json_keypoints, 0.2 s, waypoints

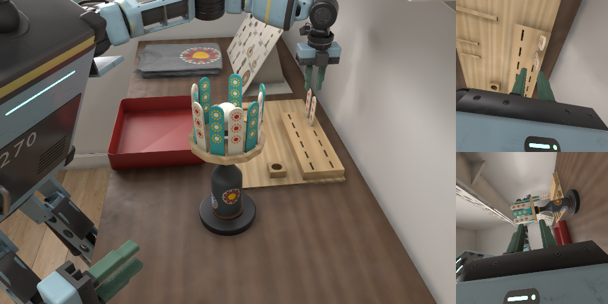R 434 -174 229, 28 96 -1, 0 -1 -100, 30. L 565 568 173, -1 -1 -100, 89 45 -1, 22. Base. Camera 697 -452 695, -29 74 -61, 93 36 -1
{"right": {"points": [400.6, -289.6, 230.4, 434.3, -174.2, 254.3, 434.4, -174.7, 204.4]}, "left": {"points": [566.2, 569.3, 293.3, 584.1, 577.9, 173.0, 546.4, 558.7, 173.5]}, "base": [0.0, 0.0, 0.000]}

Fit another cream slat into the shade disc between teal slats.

{"right": {"points": [400.2, -289.8, 230.4, 433.8, -174.4, 254.4, 433.9, -174.9, 204.5]}, "left": {"points": [575.1, 577.9, 277.9, 593.8, 586.5, 157.8, 556.1, 567.2, 158.0]}, "base": [0.0, -0.1, 0.000]}
